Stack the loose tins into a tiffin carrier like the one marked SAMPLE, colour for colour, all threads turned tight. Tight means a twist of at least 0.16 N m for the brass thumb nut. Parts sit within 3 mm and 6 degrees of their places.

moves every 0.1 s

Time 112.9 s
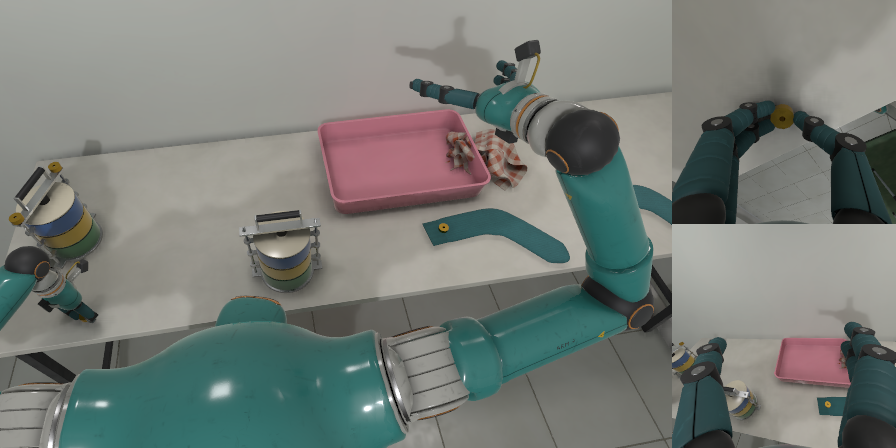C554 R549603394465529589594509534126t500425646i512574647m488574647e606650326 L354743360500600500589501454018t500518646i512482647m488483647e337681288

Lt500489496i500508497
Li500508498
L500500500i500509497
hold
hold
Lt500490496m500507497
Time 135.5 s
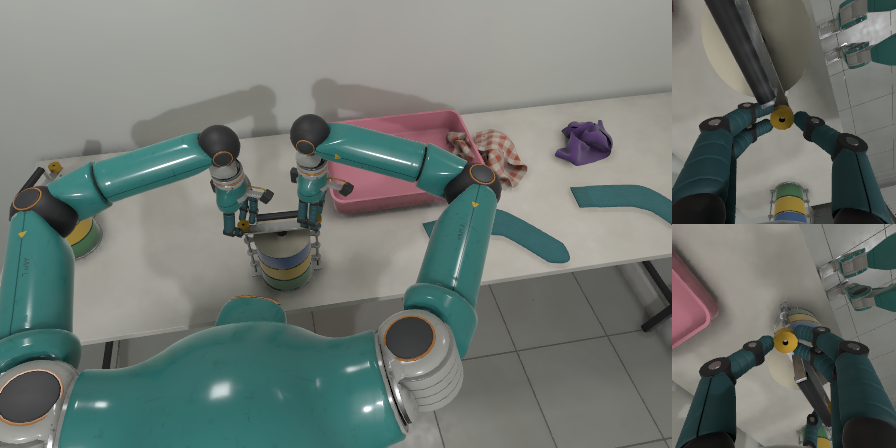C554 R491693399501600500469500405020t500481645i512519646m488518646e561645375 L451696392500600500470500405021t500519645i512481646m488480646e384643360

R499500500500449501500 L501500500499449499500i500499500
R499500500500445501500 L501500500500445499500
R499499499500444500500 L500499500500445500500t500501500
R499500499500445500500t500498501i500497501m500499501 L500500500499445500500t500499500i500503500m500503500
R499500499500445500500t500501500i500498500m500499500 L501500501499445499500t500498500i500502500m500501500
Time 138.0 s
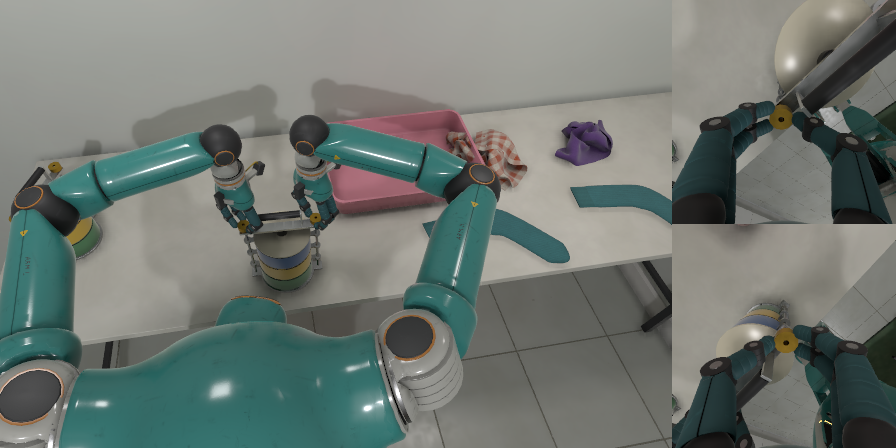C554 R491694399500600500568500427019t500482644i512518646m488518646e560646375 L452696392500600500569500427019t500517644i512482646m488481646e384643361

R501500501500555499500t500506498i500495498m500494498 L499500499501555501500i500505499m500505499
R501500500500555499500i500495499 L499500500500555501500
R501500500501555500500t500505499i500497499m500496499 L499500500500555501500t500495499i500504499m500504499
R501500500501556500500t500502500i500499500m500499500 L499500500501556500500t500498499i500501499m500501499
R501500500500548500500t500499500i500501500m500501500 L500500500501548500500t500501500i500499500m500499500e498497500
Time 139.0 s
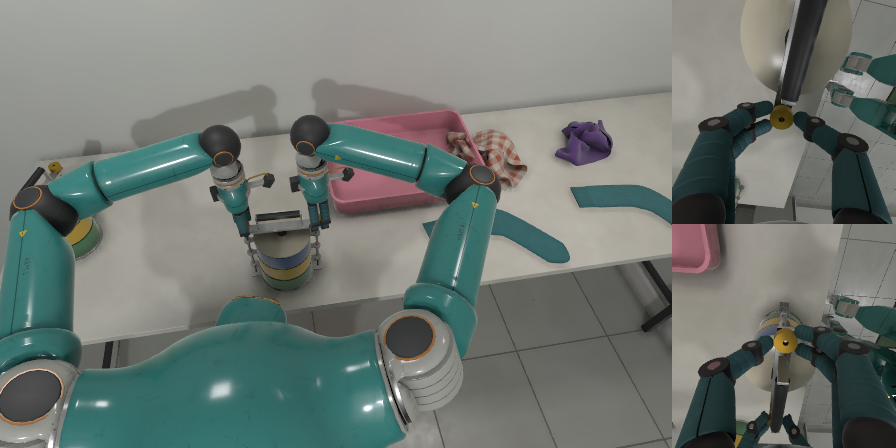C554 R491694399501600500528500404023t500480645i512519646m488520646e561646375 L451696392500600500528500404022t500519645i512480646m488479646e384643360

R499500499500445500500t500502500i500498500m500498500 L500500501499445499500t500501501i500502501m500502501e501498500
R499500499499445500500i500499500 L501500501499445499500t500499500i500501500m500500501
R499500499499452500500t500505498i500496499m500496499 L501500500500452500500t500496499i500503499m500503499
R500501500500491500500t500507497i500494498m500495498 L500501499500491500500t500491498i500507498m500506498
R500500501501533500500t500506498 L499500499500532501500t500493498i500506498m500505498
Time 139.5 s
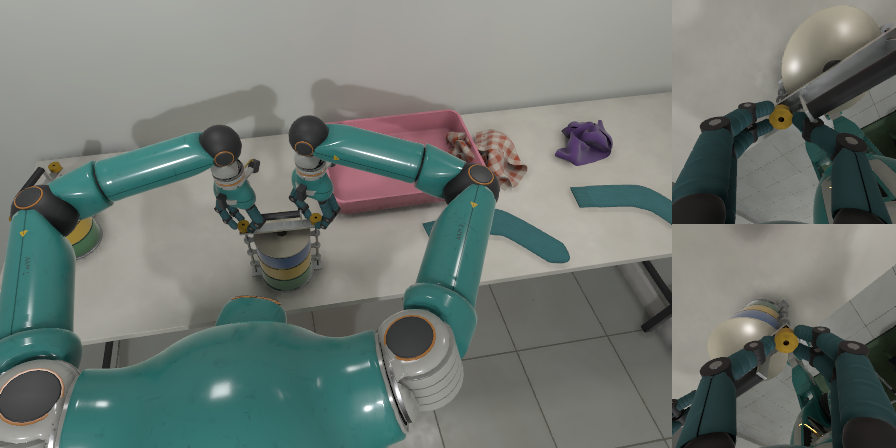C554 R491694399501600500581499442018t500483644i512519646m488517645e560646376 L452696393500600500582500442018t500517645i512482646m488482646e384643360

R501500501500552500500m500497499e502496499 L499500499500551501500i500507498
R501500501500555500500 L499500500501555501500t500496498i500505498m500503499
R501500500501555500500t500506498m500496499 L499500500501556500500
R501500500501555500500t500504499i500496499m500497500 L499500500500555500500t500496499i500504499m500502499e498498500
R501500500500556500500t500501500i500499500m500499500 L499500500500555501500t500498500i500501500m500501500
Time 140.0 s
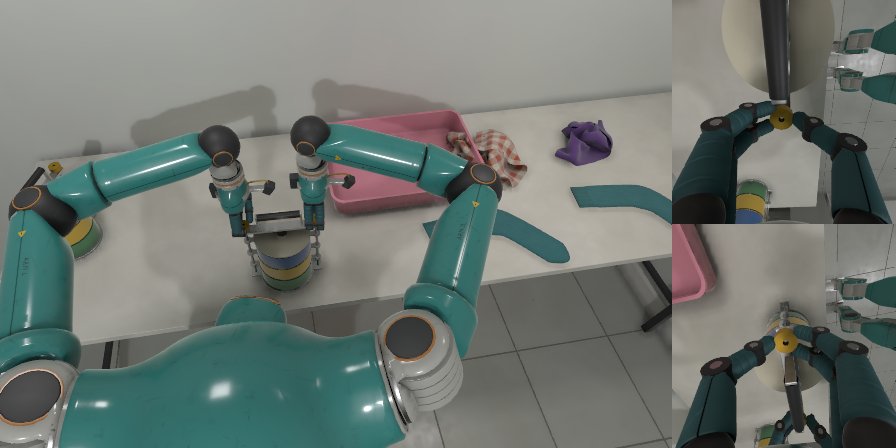C554 R491694399500600500491500400018t500482644i512518646m488516646e561645375 L451696392500600500492500400018t500517645i512482646m488482646e384643360

R501500500500548500500t500499500i500501500m500501500 L500500500501548501500t500501500i500499500m500499500
R500500500500509500500t500499500i500502500m500502500 L500500500500510500500t500502500i500497500m500497500
R500500500499467500500i500501500 L501500500500468499500
R499500500499449500500 L501500500500448499500
R499500500500445500500 L501500500499445499500m500501500e501497500
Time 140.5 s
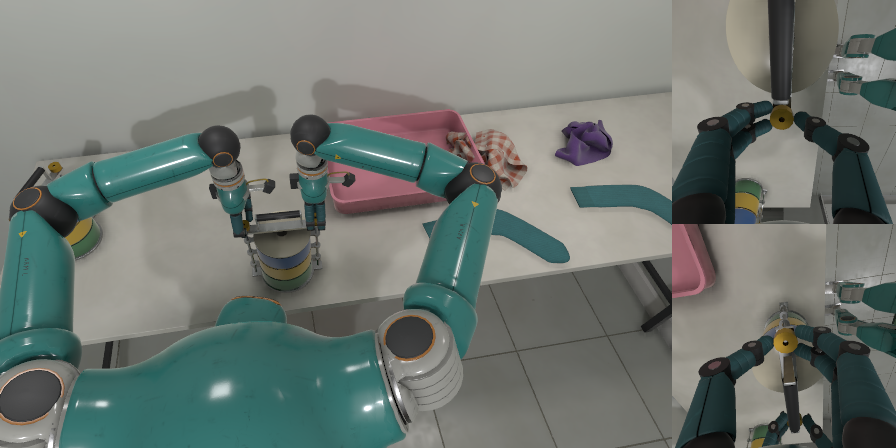C554 R491694399501600499506499400022t500480645i512520646m488519646e561645375 L451696392500600500508500400023t500520645i512480646m488479646e384644360

R499500499500445500500 L501500500499445500500m500501500
R499500499500444500500t500498501i500498501m500499501 L501499501499444500500t500499501i500503501m500499501
R499500499500444501500t500501500i500499500m500499500 L500500501499444499500t500499500i500501500m500501500
R499500499500453501500t500505499i500497499m500497499 L500500501500453499500t500495499i500504499m500504499
R500500500500491500500t500509497i500495498m500495498 L500500500500491500500t500491497i500506498m500507498
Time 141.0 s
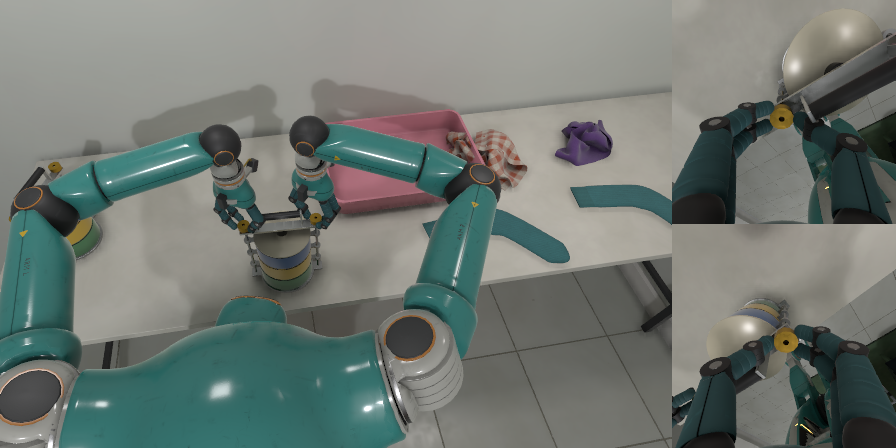C554 R491694399500600500588500453020t500482645i512519646m488517646e561646375 L452696393500600500588500453019t500518645i512482646m488481646e384643360

R500500501500532500500 L500500499500532501500
R501500501500552500500i500493498m500495499 L499500499501552501500i500506499m500506499
R501500501500556499500t500504499i500495499m500497500 L499500500501556500500e498497499
R501500501500555499500 L499500500500555500500t500494498i500505499
R501500500500555500500i500496499m500497499 L500500500501555501500t500496499i500503499m500504499
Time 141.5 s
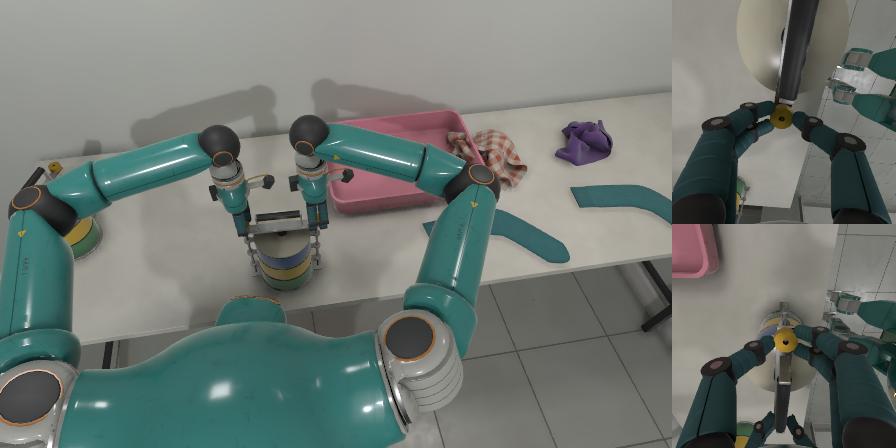C554 R491694399501600500522500403019t500482645i512519646m488517646e560646375 L451696392500600500523500403017t500517645i512483646m488482646e384643360

R502500500500555500500t500502499i500499499m500499499 L500500500501555501500t500498500i500501500m500501500
R502500500500548499500t500500499i500501500m500501500 L500500500500548501500t500501500i500499500m500499500
R501500500500511500500t500499500i500502500m500502500 L500500500500511500500t500502500i500497500m500497500
R500500500500470500500t500499500 L501501500500470499500e500498500
R499500500500452500500 L501500500499451499500
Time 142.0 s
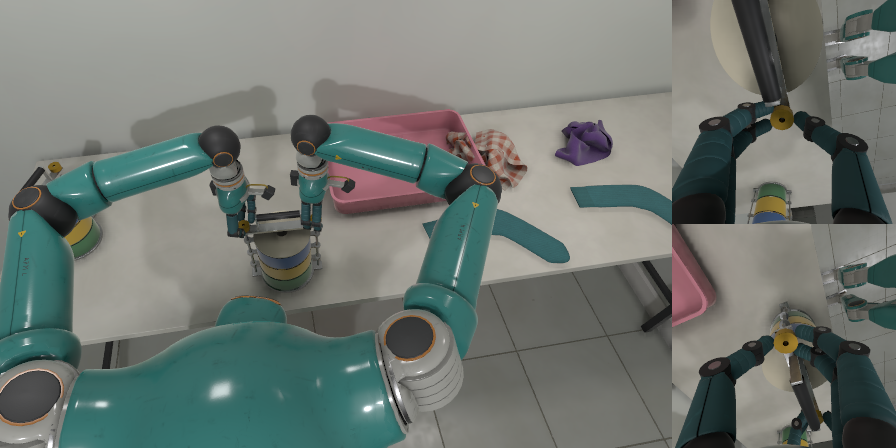C554 R491694399501600500494500400022t500481645i512520646m488519646e561646375 L451696392500600500495500400023t500520645i512480646m488479646e384643360

R498500500500448500500 L501500500499448499500m500501500
R499500499500448501500i500499500 L501500500499448500500
R500500499500448501500t500501500i500497500m500501500 L500500500499448500500t500499500i500502500m500503500
R500500499500447500500i500499500m500499500 L501500501500448499500t500497499m500502499
R499500499500451500500t500505499i500496499m500496499 L501500501500451499500t500494498i500504499m500504499e500498500
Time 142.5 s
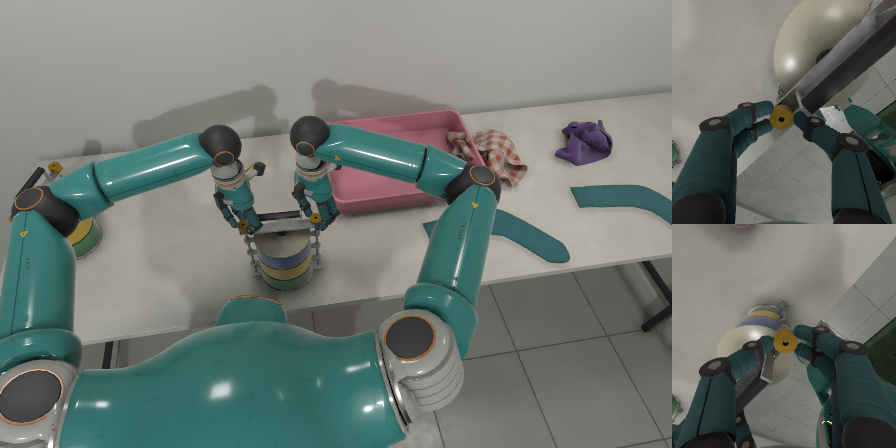C554 R491694399501600500579500439021t500481645i512519646m488519646e561646375 L452696393500600500580500440021t500519645i512481647m488480646e384644360

R499500499500470500500t500508497i500495498m500494498 L500500500500470500500t500492497i500506498m500506498
R500500500500489500500 L500500500500489500500
Rt500507498i500494499m500494499 Lt500493498m500507498
Ri500495499 Lt500496499i500502499m500505498
R500499500500504500500 L500500500500504500500
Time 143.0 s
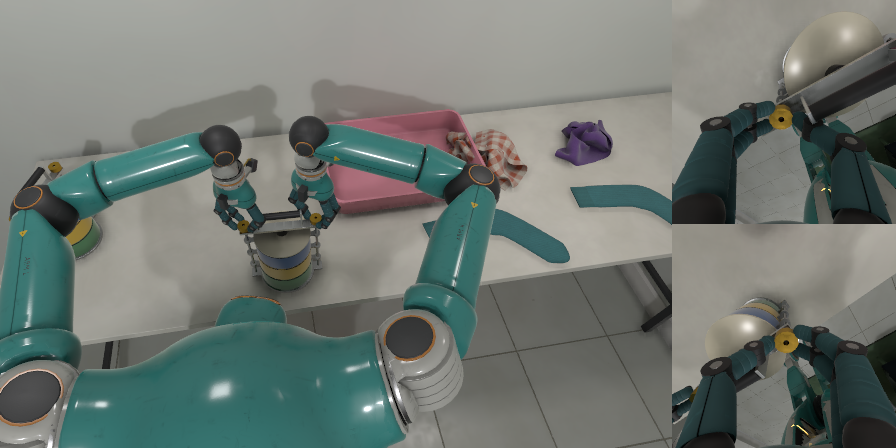C554 R491694399501600500589499454019t500482645i512518646m488518646e560646375 L452696393500600500589500455019t500517645i512482646m488481646e384643360

R500500500500522500500 L499500499500522501500m500505499
R501500501500542500500 L499500499500541501500
R501500501500551500500t500505499i500496499m500496499e501496500 L499500500500550501500
R501500501500552500500i500497499 L499500500501552500500
R501500500500552499500t500504499i500498499m500497499 L499500500501553500500
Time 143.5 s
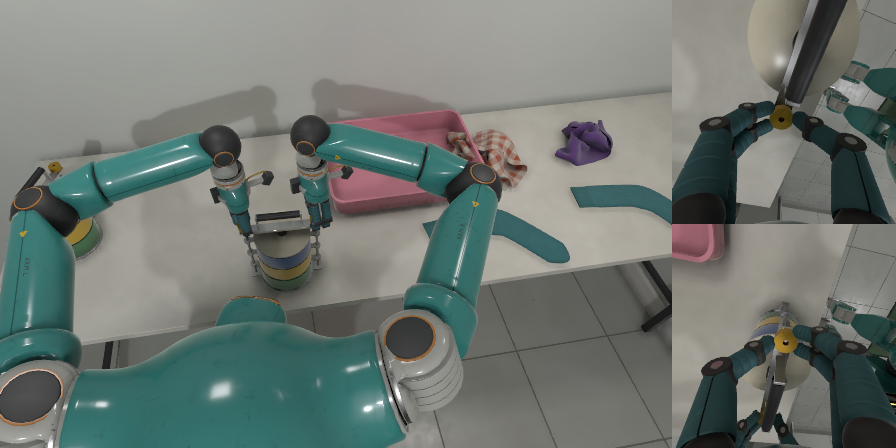C554 R491694399500600500528500404018t500482645i512517646m488518646e561645375 L451696392500600500529500404019t500517645i512482646m488481646e384643360

R501500500500552499500t500503499i500499500m500498499 L499500500501553501500t500496499m500503499
R501500500500552500500t500501500m500499500 L499500501501552501500t500499500i500501500m500501500e500497500
R501500500500545500500t500499500i500501500m500501500 L500500501500545500500t500501500i500499500m500499500
R500500500500507500500t500498500i500502500m500502500 L500500501500507500500t500502500i500498500m500498500
R499500500500467500500t500498500i500503500m500503500 L500500500500467500500
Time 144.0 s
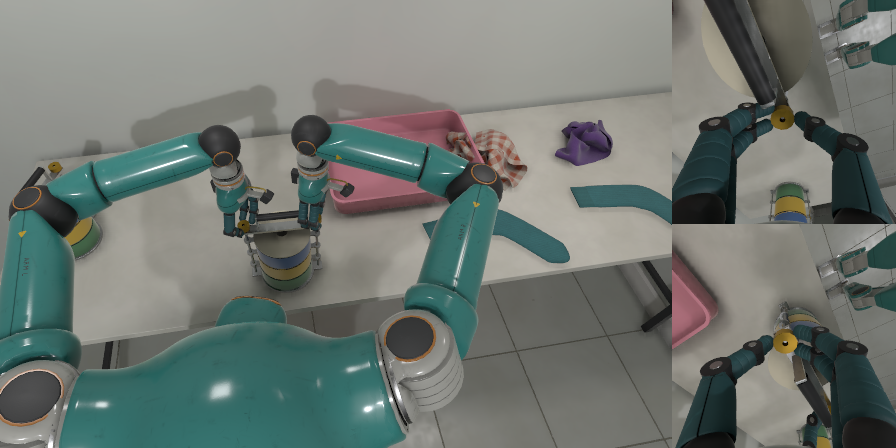C554 R491694399500600500476500403022t500480646i512519646m488519646e561645375 L451696392500600500477500403022t500520645i512481646m488480646e384643360

R499500500500448500500 L501500500499448499500i500499500
R499500500500445500500i500501500 L501500500499444499500t500501500e501498500
R499500500500445501500 L501500500499445500500
R499500499500444501500t500502500i500497500m500497500 L501500501500445500500t500499500i500502501m500503500
R499501499500444500500t500504499i500498500m500498500 L501501501500445499500t500497499i500501500m500502499
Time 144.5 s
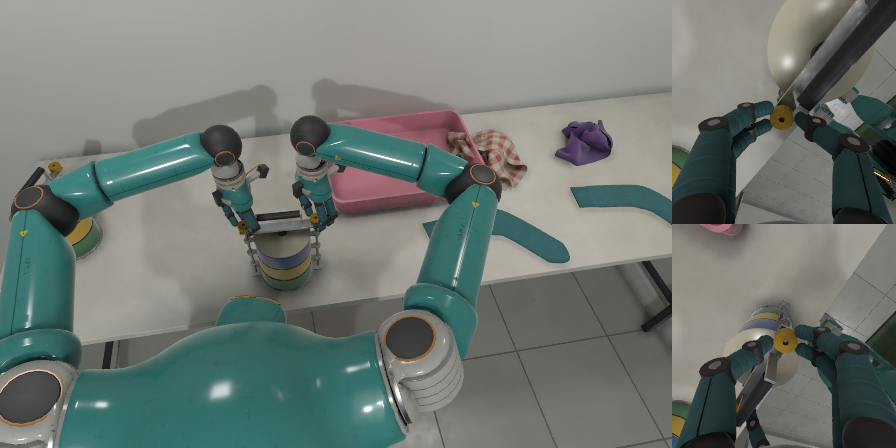C554 R491694399500600500572500430022t500480646i512519646m488520646e561645375 L452696393500600500572500431023t500520645i512481646m488480647e385643360

R499500499500453500500t500502500i500498500m500497500 L500500500500452499500t500494498i500503499m500504499
R500500500500491500500t500503499m500499500 L500500500500491500500t500492497i500504498m500506498
R500500501500532500500t500505498i500495498m500497499 L500500499500532500500t500493498
R501500501500552500500t500503499i500497499m500499499 L500499499500551500500i500505499e499497500
R501500500500555500500t500504499i500497499m500497499 L499499500501555501500t500497500i500503500m500503500
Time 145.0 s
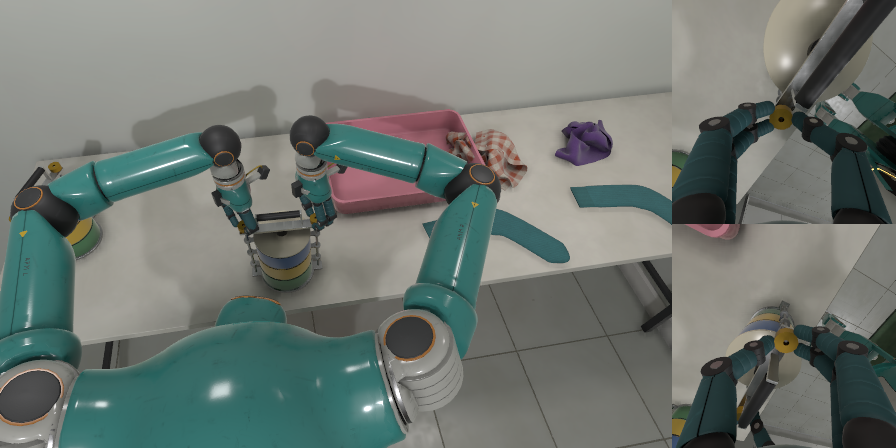C554 R491694399500600500551500414020t500482645i512519646m488518646e561646375 L451696392500600500552499415018t500517644i512482646m488482646e384643360

R501500500500555499500 L499500500501555501500t500496499i500504499m500503499
R501500500500556499500 L499500500501556501500t500497499i500502499m500502499
R501500500500556500500t500502500i500499500m500499500 L499500500500556501500t500499500i500501500m500501500
R502500500500547500500t500499500i500501500m500502500 L499500500500548500500t500500499i500499500m500499500
R501500500500509500500t500498500i500503500m500503500 L501500500500509500500t500501500i500498500m500498500e499497500
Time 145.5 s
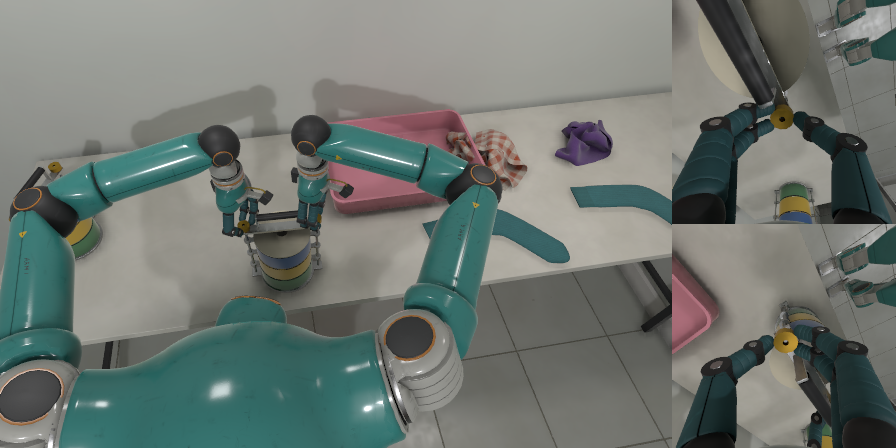C554 R492694399500600500464500407022t500480646i512519646m488519646e561646375 L451696392500600500465500406020t500519645i512482646m488482646e384644360

R499500500500468500500 L501500500500468500500
R499500500500449500500i500501500m500501500 L501500500500449499500
R499500500500445500500t500499500 L501500500499445499500
R499500499500444500500t500499500 L501500501499444499500t500500499
R499500499499445500500t500502500i500497500m500497500 L501500501499445500500t500499501i500502501m500499501e501498500
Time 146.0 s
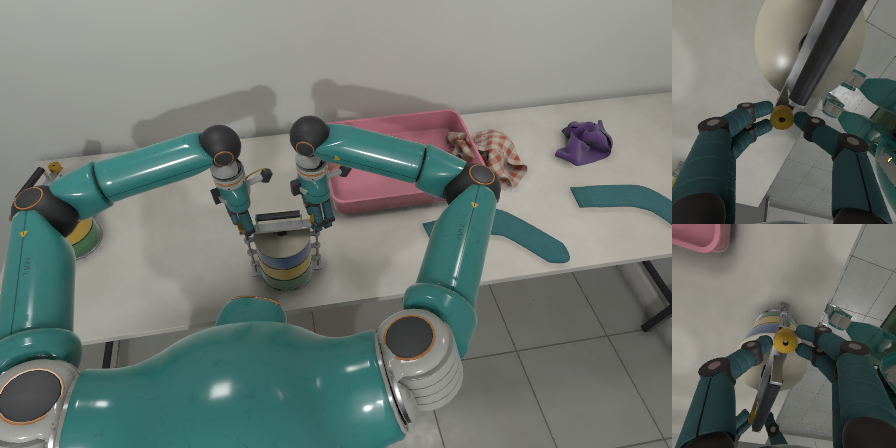C554 R491694399501600500547500411025t500479646i512521646m488520646e561646375 L451696393500600500547500412022t500519645i512480646m488480646e384644361

R499500499499445501500t500504499i500498500m500499500 L500500500500445500500t500498500i500501500m500501500
R499500499500452501500t500502500i500498500m500498500 L500500500500452499500t500495498i500503499m500504499
R500500500500491500500t500502499 L500500500500491500500t500492497i500505498m500506498
R500500501500532500500t500505498i500496499m500497499 L500500500500532501500
R501500501501551500500t500507498m500496499e501496500 L500500500500551501500i500505499m500505499
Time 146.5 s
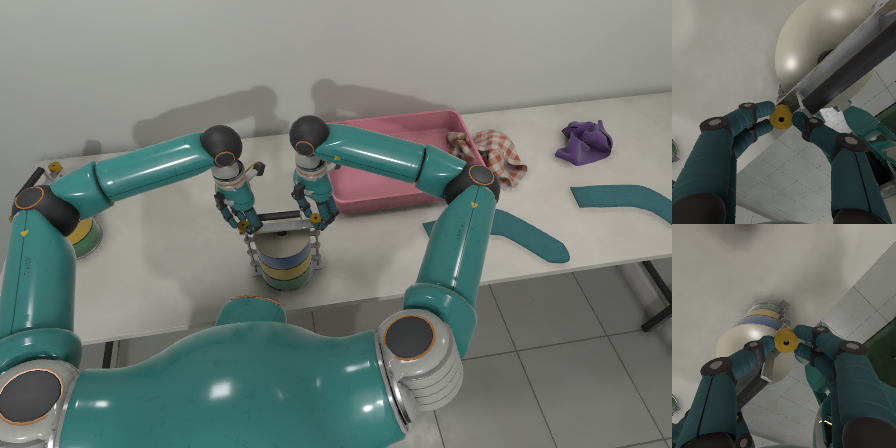C554 R491694399500600500568500427019t500483645i512518646m488518646e560646376 L452696392500600500568500427018t500517644i512482646m488481646e385643361

R501500500500555499500t500506498i500495498 L499500500501555500500
R501500500500555499500m500496499 L499499500501555500500t500494498m500506499e498497499
R501500500500556500500t500504498i500497499m500497499 L499500500501556500500t500495499i500503499m500504499
R501500500501556500500t500501500i500499500m500499500 L500500500500556501500t500498500i500501500m500501500
R501500500500548500500t500499500i500501500m500501500 L500500500500548501500t500500499i500499500m500499500
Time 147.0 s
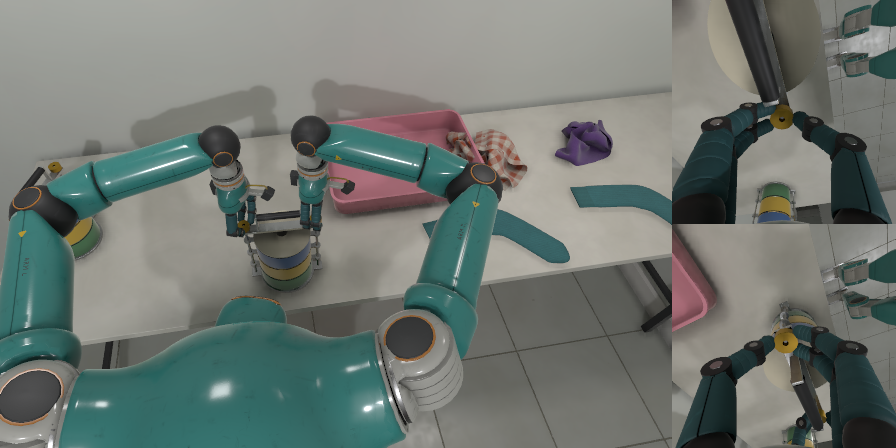C554 R491694399501600500472500404019t500482645i512518646m488517646e561645375 L451696392500600500473500404019t500518645i512483646m488481646e384643360

R500500500500509500500t500498500i500503500m500503500 L500500500500509500500t500501500i500498500m500498500
R499500500500467500500 L500500500500467499500
R499500500500448500500 L501500500499448499500e501497500
R499500500500445500500 L501500500499445500500
R499500499499445500500 L501500501499445500500m500501500
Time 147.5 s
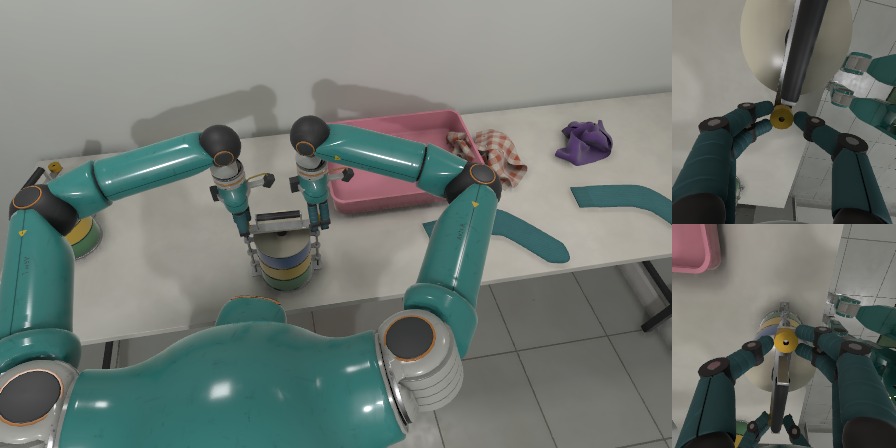C554 R491694399501600500537500407023t500480645i512521646m488520646e561645375 L451696392500600500538500407022t500519645i512481646m488480646e384643360

R499500499499445500500t500501501i500497501m500498501 L501501501500445499500t500501500i500502500m500503500
R499500500500445501500t500501500i500499500m500499500 L500500501500444499500t500498499i500501500m500502499
R500500499500452501500t500505498i500497499m500497499 L500500500499452500500t500494498i500503499m500504498
R500500500500491500500t500509497i500494498m500494498 L500500499500491500500t500491497i500505498m500505498
R500500501500532500500 L500500500501533500500t500492498e499497500
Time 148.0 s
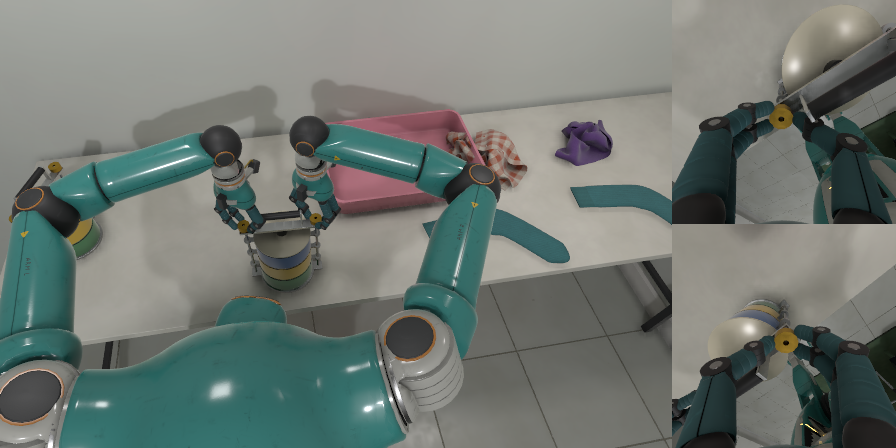C554 R491694399501600500581499442018t500483644i512519646m488517645e560646375 L452696393500600500582500442019t500517645i512481646m488482646e384644360

R501500501500551499500t500506498 L499500500500551501500i500506498m500505499
R501500500500555499500t500503499i500496499m500498500 L499500500500555501500t500495499i500505499m500504500
R501500500501555500500t500504499i500496499m500498500 L500500500501555500500t500494498i500506499
R501500500501555500500t500504499i500497499 L499500500501555500500t500495498i500504499m500503499
R501500500500556500500t500502500i500499500m500499500 L499500500501555501500t500498499i500501499m500501499
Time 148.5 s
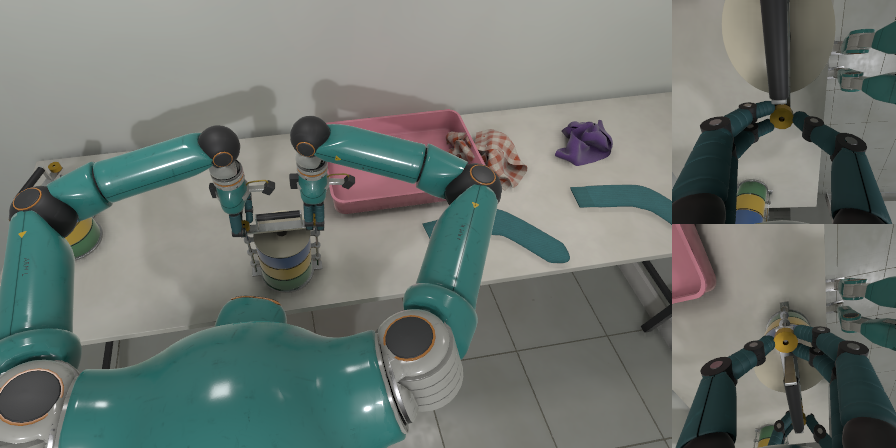C554 R491694399500600500492500400019t500482645i512519646m488517646e561646375 L451696392500600500492500400019t500518645i512482646m488482646e384644360

R501500500500548500500t500499500i500501500m500501500 L500500500500548501500t500501500i500499500m500499500e500497500
R501500500500509500500i500502500m500502500 L501500500500510500500t500501500i500498500m500498500
R500500500499468500500 L501500500500468499500t500501500
R499500500499449500500 L501500500499448499500
R499500500500445500500i500499500 L501500500499445500500i500501500
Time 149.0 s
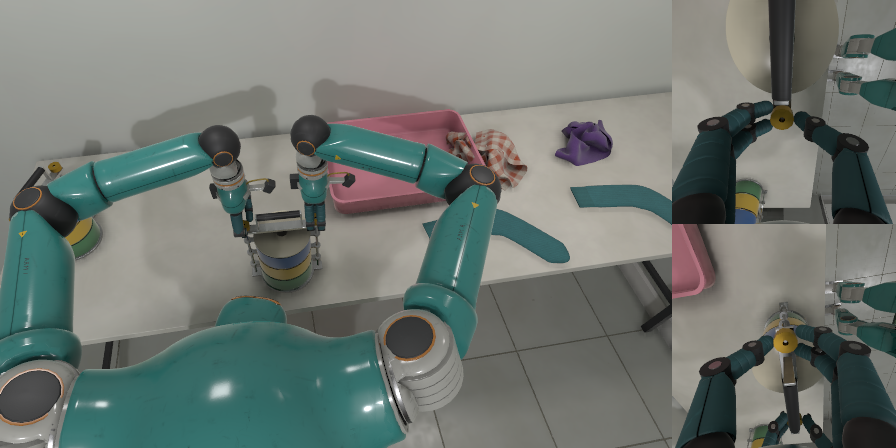C554 R491694399501600500517499401022t500480645i512521646m488519646e561646375 L451696392500600500518500402023t500520645i512480646m488480646e384643360

R499500499500444500500i500499500 L501500500499445500500i500501500e501498500
R499500499500444500500t500499500i500497500m500499500 L501500501500445499500t500499500i500502500m500503500
R499500499500445501500t500502500i500499500 L500500501500444499500t500498500i500501500m500501500
R499500499500453501500t500505498i500497499m500496499 L500500500499452500500t500495498i500503499m500504499
R500500500500491500500t500508497i500495498m500494498 L500500500500491500500t500492497i500504498m500506498
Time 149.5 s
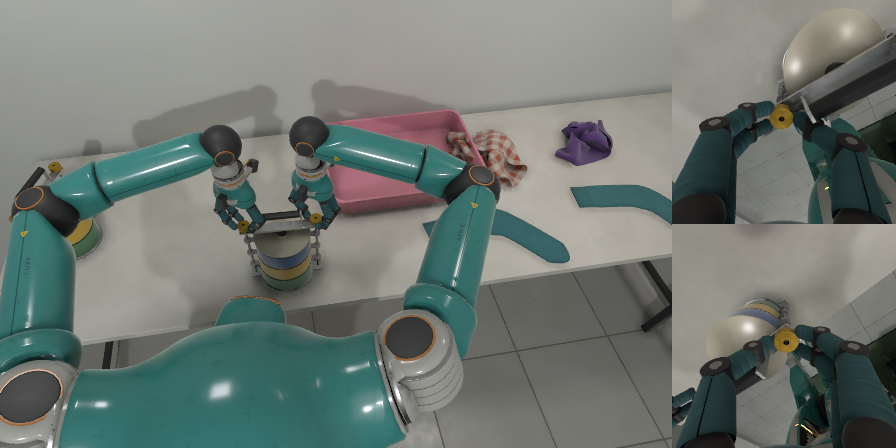C554 R491694399500600500587500451020t500481645i512519646m488518646e561646375 L452696393500600500588500452020t500518645i512481646m488481646e385643361

R501500501500532500500 L500500500501532500500
R501500501500551500500t500506499m500496499 L499500499501551500500t500496499i500503499m500503499e499497500
R501500501500555499500t500504499i500497499m500497499e501496500 L499500500500555501500i500503500
R502500501500555499500t500505498i500496499 L499500500500555501500t500496499
R502500500500555500500t500504498i500497499 L500500500501555501500t500496499
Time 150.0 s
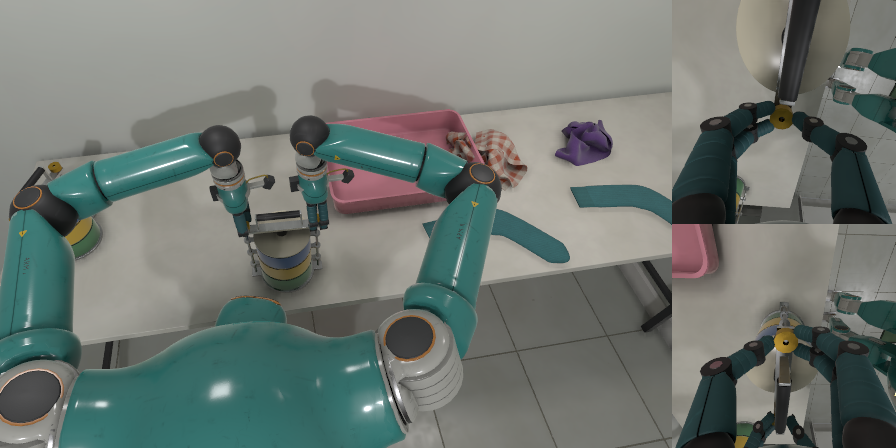C554 R491694399501600500522500403019t500482645i512519646m488517646e561645375 L451696392500600500523500403018t500517645i512482646m488482646e384643360

R502500500500555500500t500502500i500499500m500499500 L500500500501555500500t500499500i500501500m500501500
R502500500500548499500t500499500i500501500m500501500 L500500500500548500500t500501500i500499500m500499500
R501500500500510499500t500499500i500502500m500502500 L500500500500511500500t500501500i500498500m500498500
R499500500500470500500 L501500500500471500500e501497500
R499500500500452501500i500501500 L501500500500452500500
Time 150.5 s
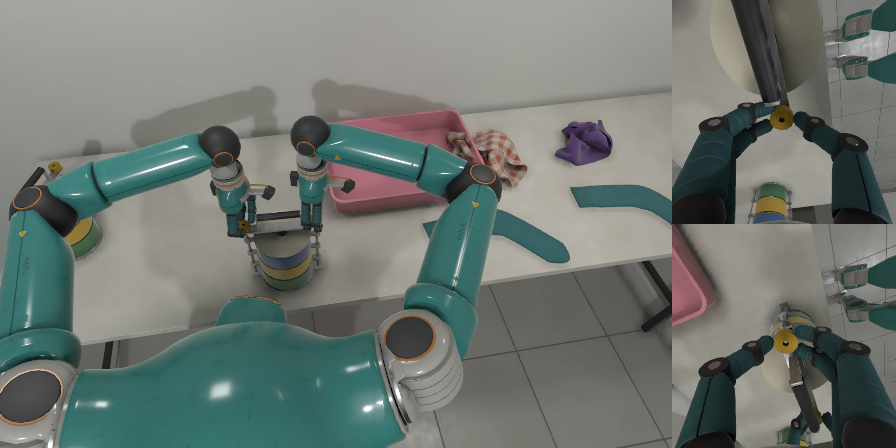C554 R491694399501600500485500401022t500480645i512520646m488519646e561645375 L451696392500600500485500401021t500519645i512481646m488480646e384643360

R499500500500449501500i500499500 L501500500499448500500
R499500499500448500500t500499500i500499500 L501500500499447499500i500500499m500501500
R499500499500447500500t500501501i500498501m500498501 L500500501500447499500i500502501m500499501
R499500499500447500500t500502500i500500501m500499500 L500500501500448499500t500498500i500501500m500501500e500498500
R499500499499451500500t500506498i500497499m500497499 L501500500499451499500t500495498i500503499m500503499
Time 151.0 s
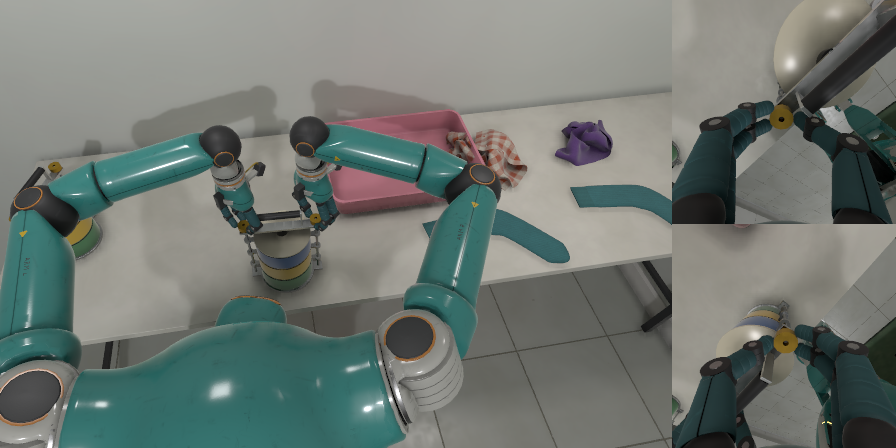C554 R491694399501600500580499439021t500481645i512520647m488518646e561646375 L452696393500600500580500440021t500519645i512481646m488480646e384643360

R499500500499470500500t500508497i500495498m500495498 L500500500499470500500t500492497i500505498m500506498
R500500500t500508498i500494498m500494499 L500500500500490500500
Rt500507498 L500500500500498500500i500505499
R500499500501500500500 Lm500505499
R500500500
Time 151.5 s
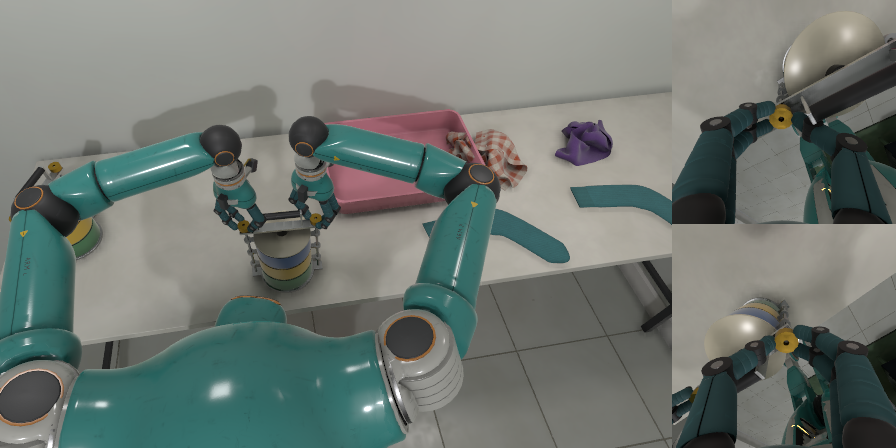C554 R491694399501600500589499454018t500483645i512518646m488517646e560646375 L452696393500600500589500455018t500517644i512483646m488481646e384643360

Rt500506498i500496499m500496498
R500500500500504500500t500504499m500497499 L500500500500504500500
R500500500500522500500i500497499 L500500500500522500500
R501500501500541500500 L499500499501541501500
R501500501500550500500t500503499i500498500m500498500 L499500499501550501500
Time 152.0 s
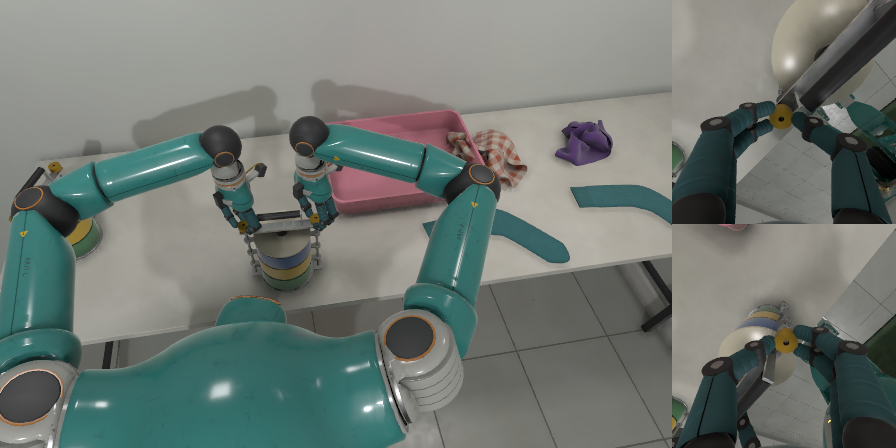C554 R491694399501600500563500422018t500483645i512518646m488517646e560646375 L451696392500600500563500423018t500517644i512483646m488481646e384643360

R501500500500552500500t500502499i500499500 L499500500501552501500
R501500500500552500500 L499500500500552500500e499497500
R501500500500552500500 L499500501500552500500t500496499i500504499m500503499
R501500500500552499500t500501500i500499500m500499500 L500500501501552501500t500499500i500501500m500501500
R501500500500545499500t500499500i500501500m500501500 L500500501501545501500t500501500i500499500m500499500
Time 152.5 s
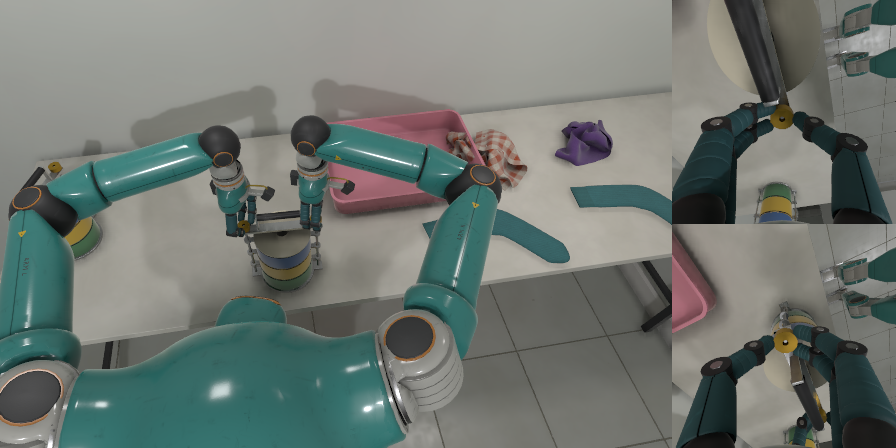C554 R491694399501600500479500402019t500482645i512518646m488517646e561646375 L451696393500600500480500402019t500518645i512483646m488481646e384643360

R500500500500507500500t500498500i500503500m500503500 L500500500500508500500i500498500m500498500
R499500500500467500500 L500500500499467499500
R499500500500449500500 L501500500499448499500
R499500500500445501500i500501500 L501500500500445500500e501497501
R499500499499444501500i500499500 L501500501500445500500m500501500
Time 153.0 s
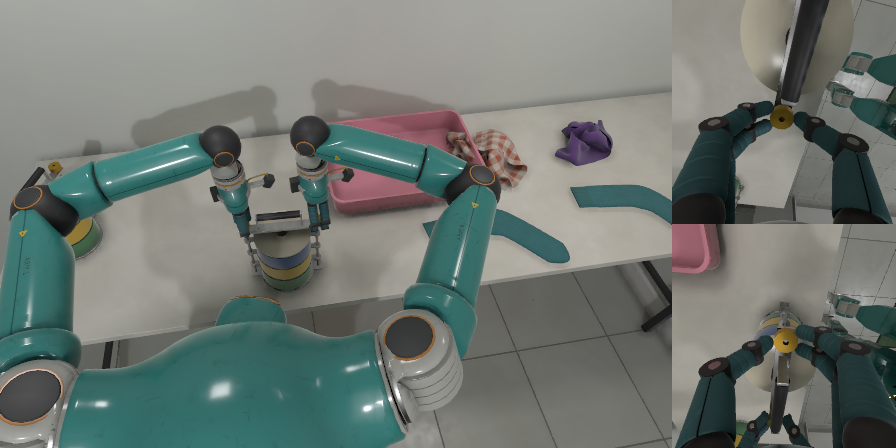C554 R491694399500600500537500407024t500480645i512521646m488520646e561646375 L451696393500600500538500407022t500519645i512481646m488479646e384643360

R499500499500445500500t500502500i500497500m500498500 L501500501499445499500t500502501i500499501m500503501
R499500500500445500500i500498500 L500500501499445499500t500499500i500501500m500501500
R499500499500452500500i500498500 L500500500500452500500t500495499i500504499m500503499
R500500499500491500500t500502499 L500500500500491500500t500491497i500507498m500505498
R501500501500533500500t500505499i500496499m500496499e501496499 L500500500500533500500e499497499
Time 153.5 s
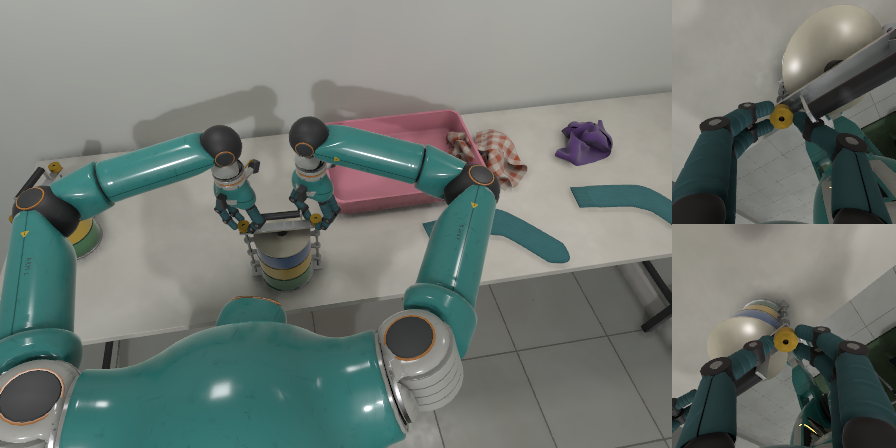C554 R491694398501600500581499442020t500481645i512519647m488518646e560646376 L452696393500600500582500442019t500518645i512482646m488482646e384644361

R501500502500552500500t500503499i500497499m500498499 L500500500501551500500m500505499
R501500501500555500500i500498499 L500500500501555501500t500493498i500507498
R502500501500556500500 L500500500500556501500
R502500501500556499500t500503499i500497499 L500500500500556501500t500495499i500505499m500503499
R502500500500555499500t500501500i500499500 L500500500501555500500t500498500i500501500m500501500
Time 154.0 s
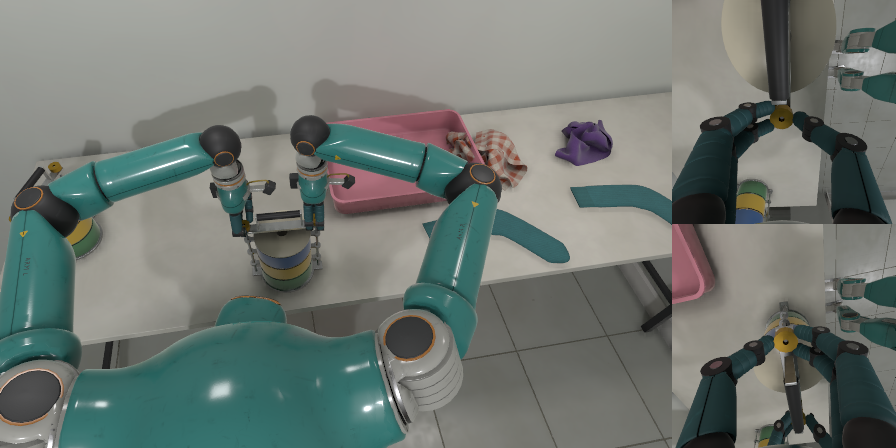C554 R491694399501600500491500400020t500481645i512519646m488517646e561645375 L451696393500600500492500400019t500518645i512482646m488482646e384643360

R501500500501547499500t500499500i500501500m500501500 L500500500501548500500t500501500i500499500m500499500e498497500
R501500499500509500500t500498500i500503500m500503500 L500500500500509500500t500501500i500498500m500498500
R500500499500468501500 L501500500499468500500t500501499
R499500500500449501500i500501500 L501500500499449499500
R499500500500445500500t500499500 L501500500499445499500
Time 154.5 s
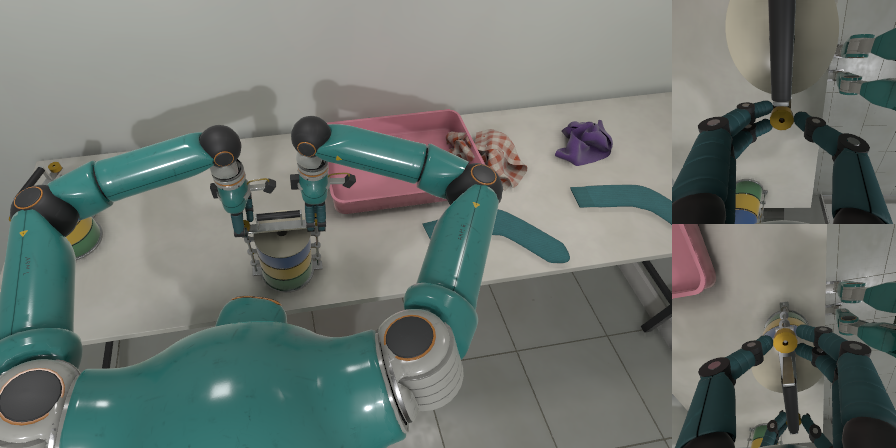C554 R491694399500600500517500401024t500479645i512521646m488520646e561646375 L451696393501600500517500402023t500520644i512480646m488479646e384643361

R499500500500444500500 L500500500499444500500
R499500499500444500500t500502500i500496500m500497500 L500500500500444500500t500499501i500503500m500499500e501498500
R499500499499445500500t500503499i500498500m500499500 L501500501500445500500t500499500i500502499m500502499
R499500499499453500500t500502500i500498500m500498500 L500500501500453499500t500496499i500505499m500504499
R499500500500491500500t500502499 L500500500500491500500t500493497i500506498m500507498
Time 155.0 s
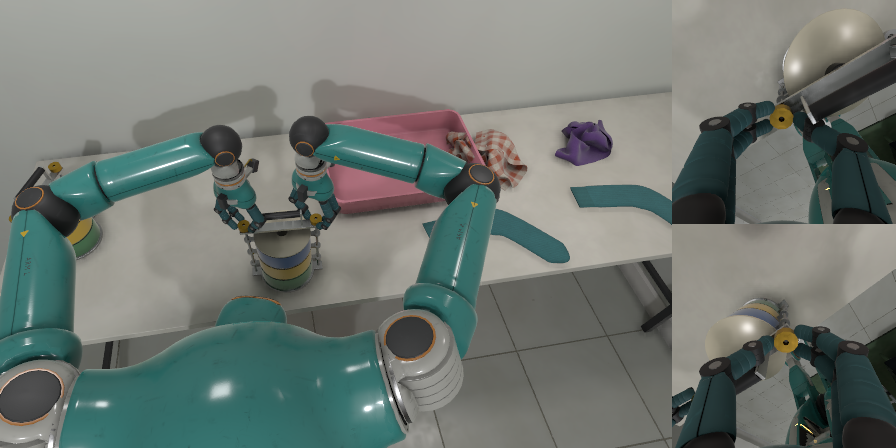C554 R491694399501600499587499451021t500481645i512519646m488519646e560646376 L452696393500600500588500452020t500518645i512482646m488480646e384643361

R500500501501532500500t500505499i500496499m500497500 L500500499500532500500t500494498m500506499
R501500501501551500500t500508497i500494498m500494498 L500500499500551500500t500494498
R501500500500555500500t500507498i500494498 L499500499501555501500t500497500i500503500m500502500e499497499
R501500500500556500500i500494498 L499500499501556501500t500497499i500504499m500503499
R501500500500556500500t500505499i500496499m500497499 L499500500500555501500t500497499i500503499
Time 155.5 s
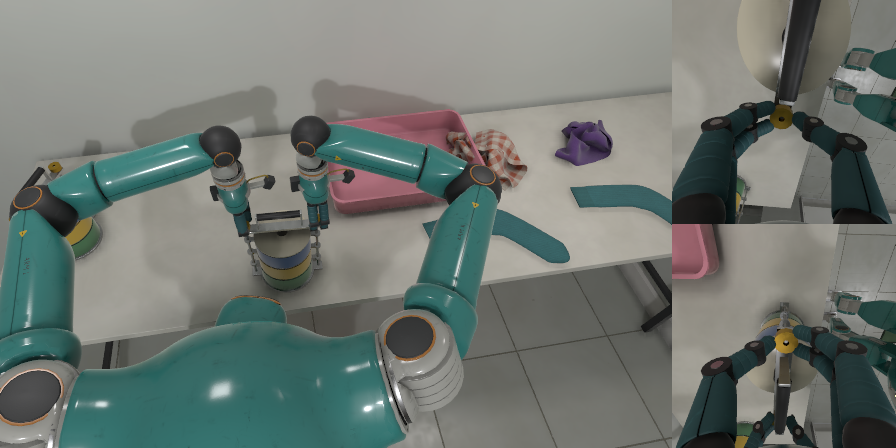C554 R491694399500600500512500401017t500483645i512517646m488517646e561646375 L451696393500600500513500401018t500517644i512483646m488482646e384643360

R500500499500555500500t500502500i500499500m500499500 L499500500500555500500t500499499i500501499m500501499
R500500499500547499500t500499500i500501500m500501500 L500500500500548500500t500501500i500499500m500499500
R500500500500509500500t500498499i500503500m500503500 L500500500500509500500i500498500m500498500
R499500500500468500500t500499499i500502500 L501500500500468500500m500499500e500497501
R499500500500448500500 L501500500500449500500
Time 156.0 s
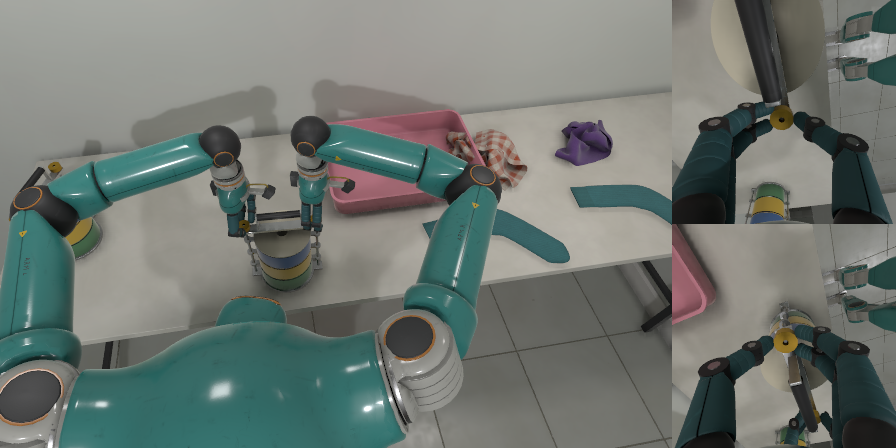C554 R491694399501600500496500400022t500480644i512520646m488520646e561646375 L451696393500600500497500400021t500519645i512481646m488480646e384643360

R499500499499445500500 L501500500500445499500
R499499499499445500500m500499500e500496500 L501499500500444499500
R499500500500445501500t500498501i500498500m500498501 L500500500499444499500t500502501i500502501m500499501
R499500500500444501500t500501500i500499500m500500501 L500500500499444499500t500499500i500501500m500501500
R500500499500452500500t500504499i500496499m500498499 L500500501499453500500t500495499i500504499m500503499e501498500
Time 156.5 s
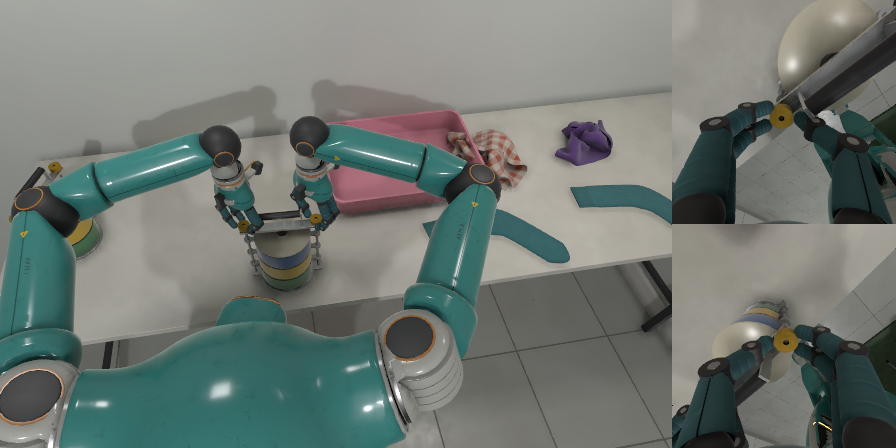C554 R491694399501600500584499446022t500480645i512520646m488519647e561646375 L451696393500600500584500446022t500519645i512481646m488480646e384644361

R500500500500491500500t500508498i500494498m500496498 L500500500500492500500t500492497i500505498m500506498
R500500501500533500500 L500500500501533500500
R500500501500552500500t500503499i500495499m500498500 L500500499500551501500t500495498i500505499
R501500501501556500500 L499500499500555501500
R501500500501556499500t500504499i500494499m500498500 L499500500501556500500t500494499m500505499
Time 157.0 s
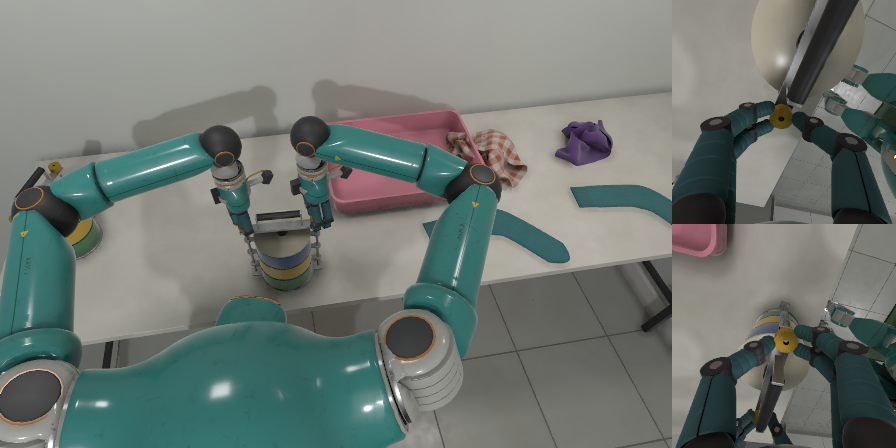C554 R491694399500600500532500405019t500482644i512519646m488517646e561646375 L451696393500600500533500406018t500517644i512482646m488481646e384644361

R501500500500555499500t500503499i500495499 L500500500501556500500t500496499i500504499m500504499e499497499
R501500500500555500500t500501500i500499500m500499500 L500500500501555501500t500498500i500501500m500501500
R501500500500548500500t500499500i500501500m500501500 L500500500500548501500t500501500i500499500m500499500
R501501500500509500500i500502500m500502500 L501500500500509500500i500498500m500498500
R500500500500467500500 L501500500500467500500
